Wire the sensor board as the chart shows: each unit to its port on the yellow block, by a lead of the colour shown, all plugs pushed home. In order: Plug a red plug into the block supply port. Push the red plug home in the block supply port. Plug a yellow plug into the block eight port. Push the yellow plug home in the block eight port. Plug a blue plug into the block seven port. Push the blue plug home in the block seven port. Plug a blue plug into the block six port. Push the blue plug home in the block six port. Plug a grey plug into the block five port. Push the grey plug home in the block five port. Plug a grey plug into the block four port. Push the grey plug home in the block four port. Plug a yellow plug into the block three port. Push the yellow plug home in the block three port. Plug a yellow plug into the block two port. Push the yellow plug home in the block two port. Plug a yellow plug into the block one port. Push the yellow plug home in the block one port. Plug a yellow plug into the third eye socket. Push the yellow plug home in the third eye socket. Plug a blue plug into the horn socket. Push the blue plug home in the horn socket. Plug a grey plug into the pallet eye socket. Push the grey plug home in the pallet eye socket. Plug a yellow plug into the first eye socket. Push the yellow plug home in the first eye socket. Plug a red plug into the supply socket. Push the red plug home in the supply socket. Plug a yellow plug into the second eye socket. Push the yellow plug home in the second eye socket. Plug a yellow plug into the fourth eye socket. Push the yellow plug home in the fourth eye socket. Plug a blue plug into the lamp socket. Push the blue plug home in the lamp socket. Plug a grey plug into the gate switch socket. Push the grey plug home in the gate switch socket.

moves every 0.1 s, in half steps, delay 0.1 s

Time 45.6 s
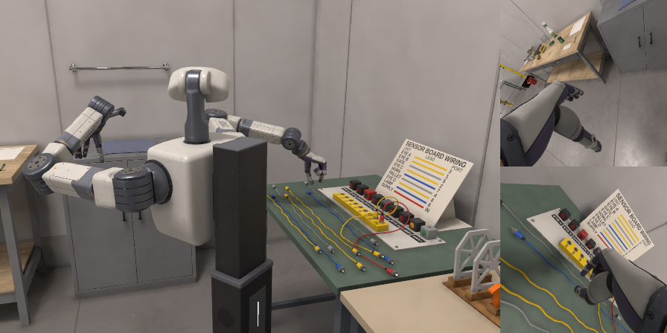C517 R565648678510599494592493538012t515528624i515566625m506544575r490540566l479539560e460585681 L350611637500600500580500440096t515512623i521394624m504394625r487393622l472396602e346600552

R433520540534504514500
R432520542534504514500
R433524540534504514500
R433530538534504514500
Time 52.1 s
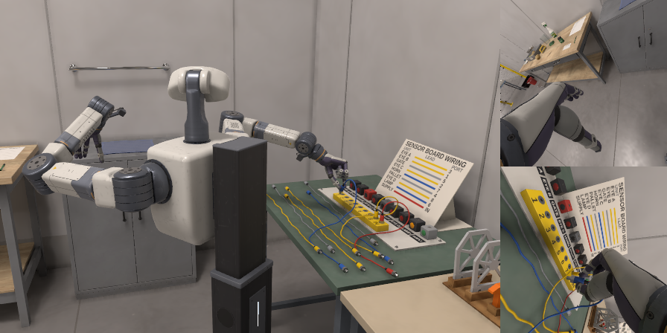C517 R591644650531581449588497548002t516535624i516559625m507545563r490543556l478542551e480590686 L350611637500600500580500440096t515512623i521394624m504394625r487393622l472396602e346600552

R592528491468494484500
R582540492470496484500
R561548496477496488500
R538548499486496494500
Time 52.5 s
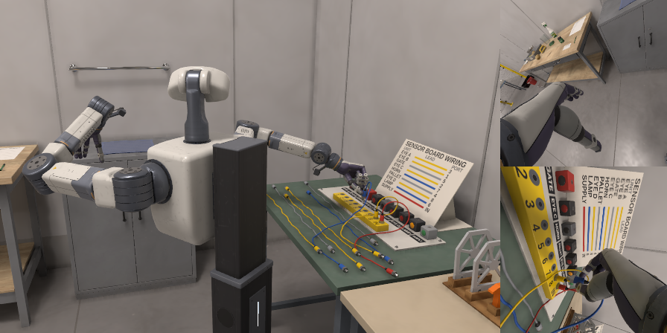C517 R611650646540562433586500551002t516535624i516559625m507545563r490543556l478542551e495599686 L350611637500600500580500440096t515512623i521394624m504394625r487393622l472396602e346600552

R518542502493498496500
R506530503t502513496i502487495
R500516503t501508498i501492497
Rt501506498i501494498
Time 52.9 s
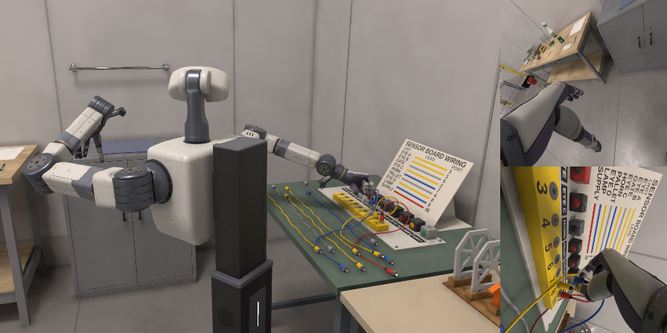C517 R617658646543556429585500552002t516535624i516559625m507545563r490543556l478542551e501604685 L350611637500600500580500440096t515512623i521394624m504394625r487393622l472396602e346600552

R500500500i500494498
hold
hold
hold
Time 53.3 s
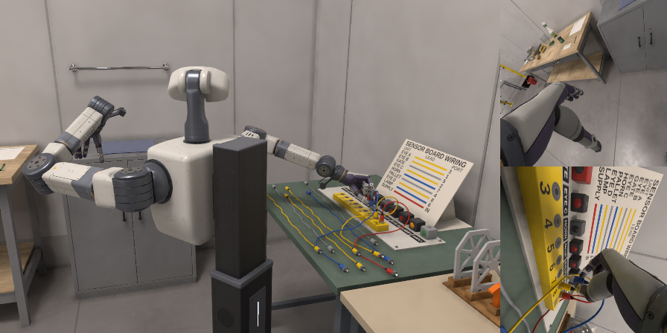C517 R617659646543556429585500552003t516534624i516560625m507545563r490543556l478542551e501605685 L350611637500600500580500440096t515512623i521394624m504394625r487393622l472396602e346600552

hold
hold
hold
hold
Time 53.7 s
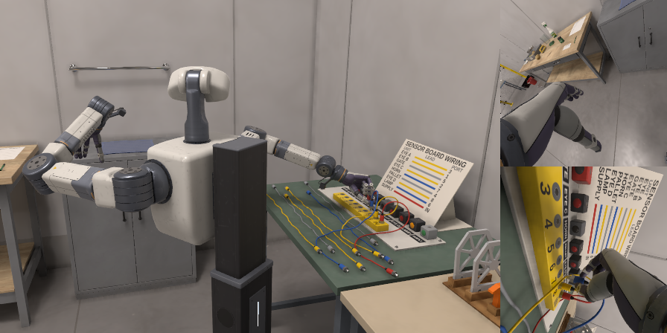C517 R617659646543556429585500553003t516534624i516560625m507545563r490543556l478542551e501605685 L350611637500600500580500440096t515512623i521394624m504394625r487393622l472396602e346600552

hold
hold
hold
hold
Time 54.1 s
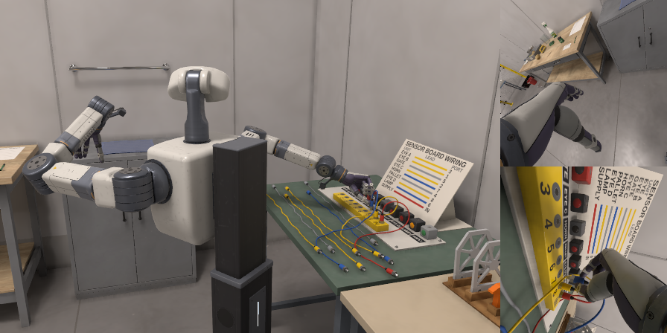C517 R617659646543556429585500553003t516534624i516560625m507545563r490543556l478542551e501605685 L350611637500600500580500440096t515512623i521394624m504394625r487393622l472396602e346600552

hold
hold
hold
hold
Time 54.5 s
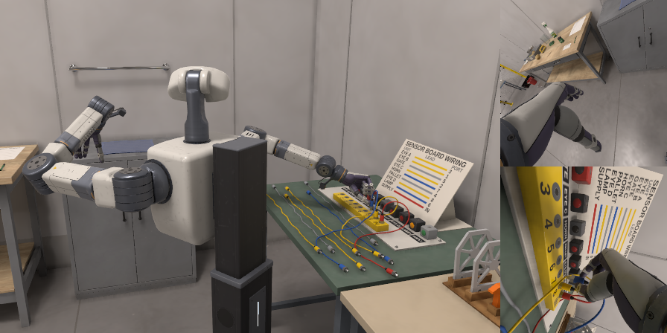C517 R617659646543556429585500553003t516534624i516560625m507545563r490543556l478542551e501605685 L350611637500600500580500440096t515512623i521394624m504394625r487393622l472396602e346600552

hold
hold
hold
hold
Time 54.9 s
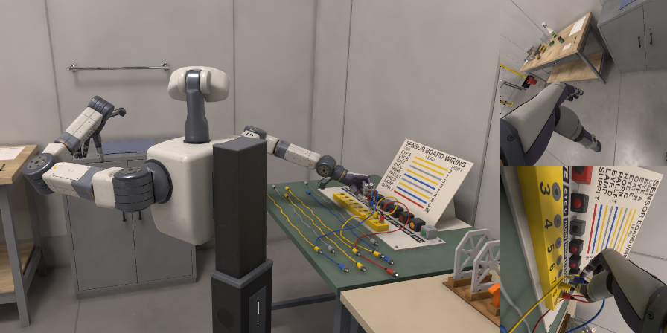C517 R617659646543556429585500553003t516534624i516560625m507545563r490543556l478542551e501605685 L350611637500600500580500440096t515512623i521394624m504394625r487393622l472396602e346600552

hold
hold
hold
R501508501t499506498i501493498
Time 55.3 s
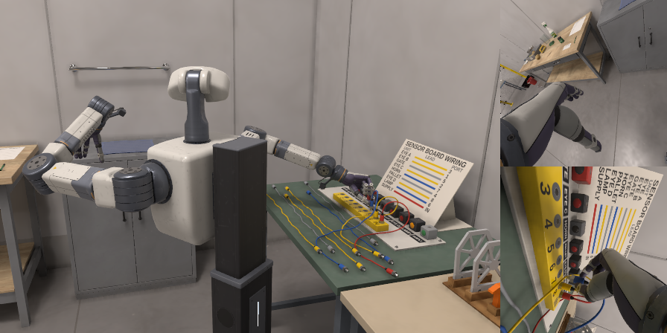C517 R617659646543556429585500553003t516534624i516560625m507545563r490543556l478542551e501605685 L350611637500600500580500440096t515512623i521394624m504394625r487393622l472396602e346600552

R501514501
R501518501
R501518501
R500516500
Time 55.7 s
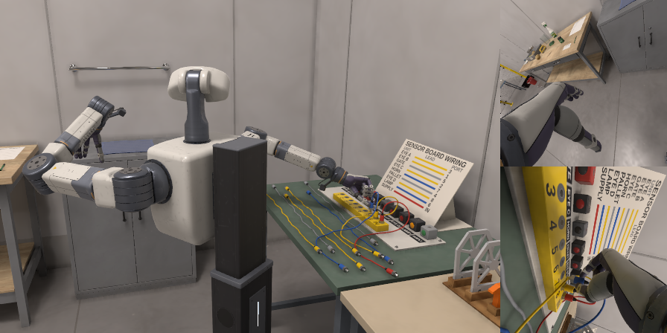C517 R617661647543556429585500553003t515534624i516560625m507545563r490543556l478542551e501606685 L350611637500600500580500440096t515512623i521394624m504394625r487393622l472396602e346600552

R500512500
R500508500
R500506500
hold
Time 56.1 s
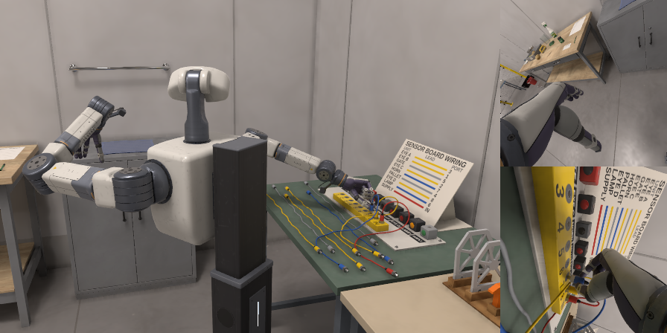C517 R617664646543556429585500552003t515534624i516560625m507545563r490543556l478542551e502607685 L350611637500600500580500440096t515512623i521394624m504394625r487393622l472396602e346600552

R499504501
hold
R500502500t501508498i501492498
Rt501509497i501490497
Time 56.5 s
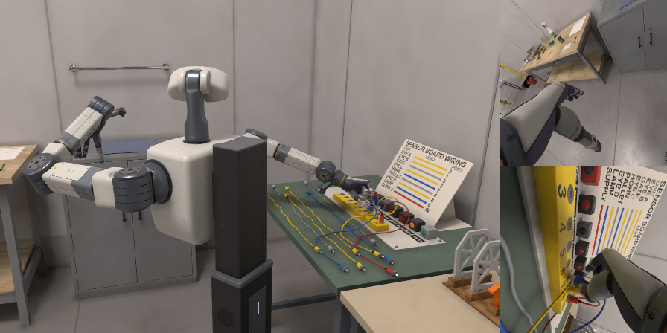C517 R617664647544556429585500553003t515534624i516560625m507545563r490543556l478542551e502608685 L350611637500600500580500440096t515512623i521394624m504394625r487393622l472396602e346600552

Rt502511497i502488496
Rt501512496i502487495
Rt502514495i503485494
Rt502516495i503484494
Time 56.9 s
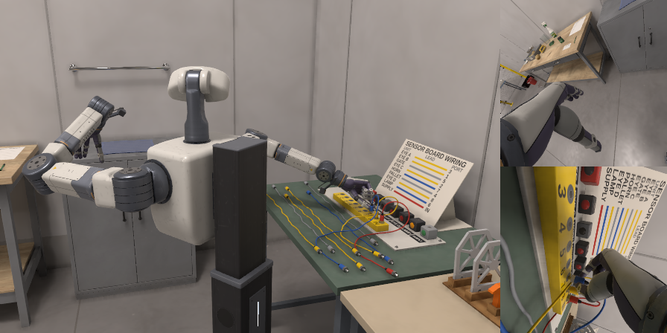C517 R617664647544556429585500553002t515535624i516559625m507545563r490543556l478542551e502608685 L350611637500600500580500440096t515512623i521394624m504394625r487393622l472396602e346600552

R500504500
R500508500
R500508500
R500510500
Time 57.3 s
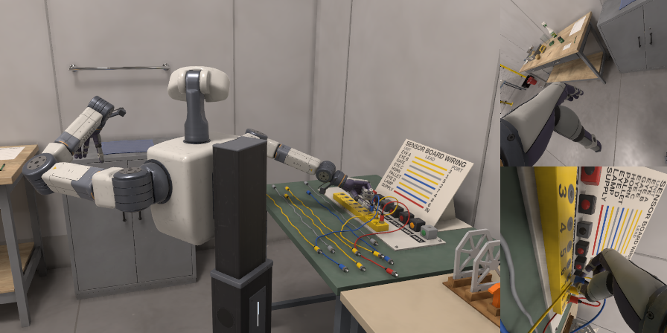C517 R617665646544556429585500553002t515535624i516560625m507545563r490543556l478542551e502608685 L349611637500600500580500440096t515512623i521394624m504394625r487393622l472396602e346600552

hold
hold
R499506501
hold
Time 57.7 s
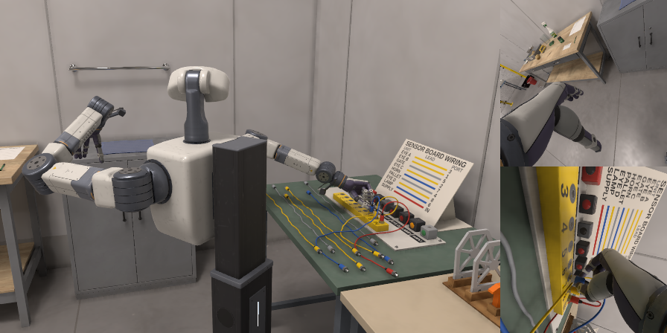C517 R617665646544556429585500553002t515536624i516560625m507545563r490543556l478542551e502609685 L349611637500600500580500440096t515512623i521394624m504394625r487393622l472396602e346600552

hold
hold
hold
R500504500t502510497i501489497
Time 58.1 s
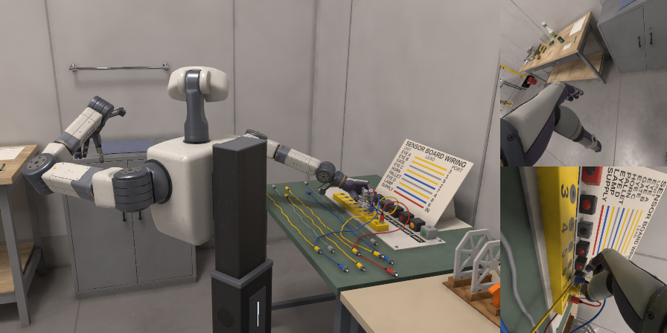C517 R617665646544556429585500553002t515536624i516560625m507545563r490543556l478542551e502609685 L349611637500600500580500440096t515512623i521394624m504394625r487393622l472396602e346600552

R500502500t500502499i500497499
R500494497t500498500i500501500
R501484496t500496500i500503500
R501478496
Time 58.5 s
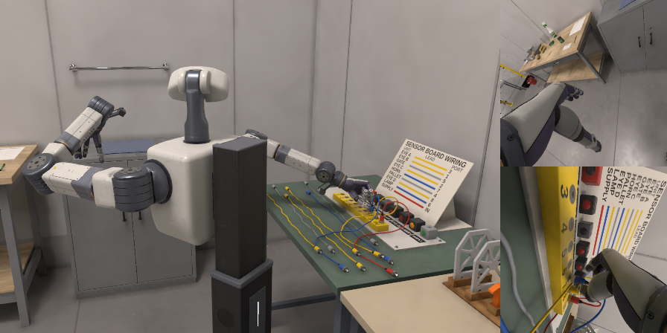C517 R617665646543556430585500553004t515534624i515561625m507545563r490543556l478542551e501608685 L350611637500600500580500440096t515512623i521394624m504394625r487393622l472396602e346600552

R501478496
R500488497t500498500i500501500m500499503r500498502l500499502
Ri500501500m500500504r500497504l500499503
R500500500t500498501m500497506r500498507l501497504
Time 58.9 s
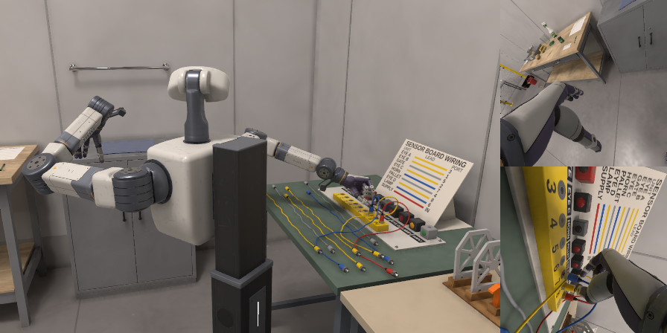C517 R617661646543556429585500553008t515531624i516563625m507544563r490543556l478541551e501607685 L349611637500600500580500440096t515512623i521394624m504394625r487393622l472396602e346600552

Rm499499507l501499505
Rm499500504r500500504
Rm500501504l500500503
Rt501506500i500495500m500501503r500500503l500500503
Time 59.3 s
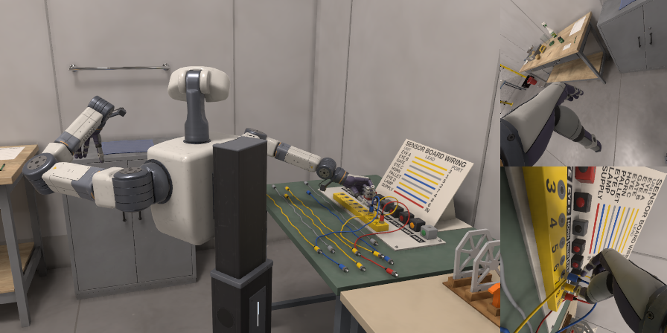C517 R617661646543556429585500553010t514529625i516564625m506543571r490540563l479540557e501607685 L350611637500600500580500440096t515512623i521394624m504394625r487393622l472396602e346600552

hold
R501500499t500506500i500495500
Rt500505500i501494500m500500501
Rt500505500
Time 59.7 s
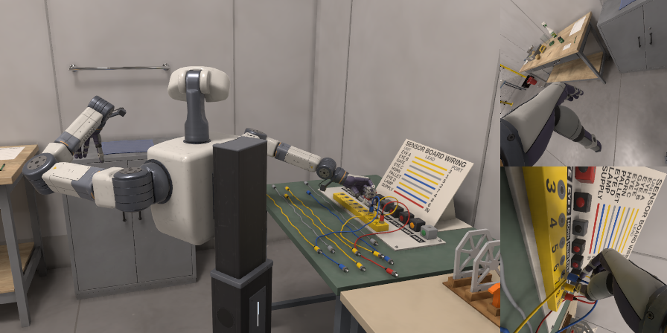C517 R617661646543556429585500553002t515535625i516560626m506544574r490540566l478539560e501607685 L350611637500600500580500440096t515512623i521394624m504394625r487393622l472396602e346600552

R499502501t500505500i501494500
R499506501t500502499i500497499
R499512501t501511497i502489497m500500499r500500499l501500499
R500516503t502518494i503481493m500500497r500500497l501500497
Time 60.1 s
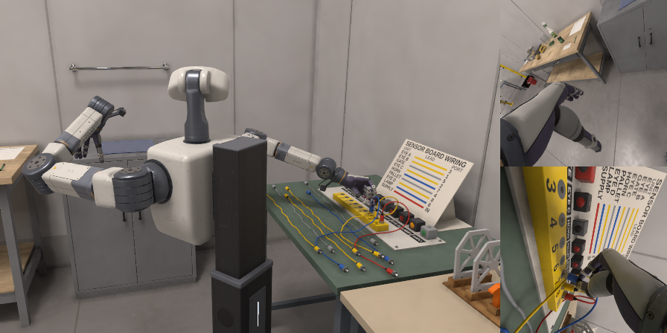C517 R617661646544556429585500553000t514538625i516557627m506543574r490540566l478539560e501607685 L350611637500600500580500440096t515512623i521394624m504394625r487393622l472396602e346600552

R499518504t503522492i504477491
R497522503m500500497r500500497l501500497
R497524503m500500497r500500497l500500498
R499524504m500500497l500500498
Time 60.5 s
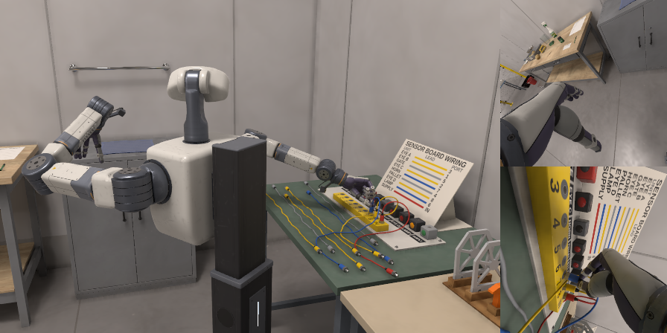C517 R617662646544555429585499552000t512540625i516556627m506544571r490540563l479540557e501608685 L349611637500600500580500440096t515512623i521394624m504394625r487393622l472396602e346600552

R499524504m500500497r500500497l500500498
hold
Rm500500497r500501497l500501498
hold
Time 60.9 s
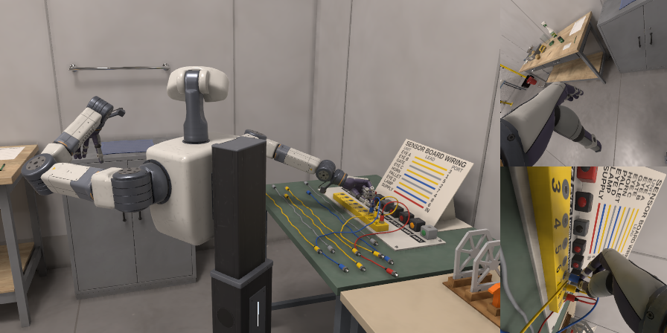C517 R617662646545555429585498552000t512540624i516557627m506544568r490540560l479540554e501609685 L349611637500600500580500440096t515512623i521394624m504394625r487393622l472396602e346600552

Rm500500497r500501498l500501498
hold
Rm500501498r500501498l500501498
hold
R499524504
R500524506
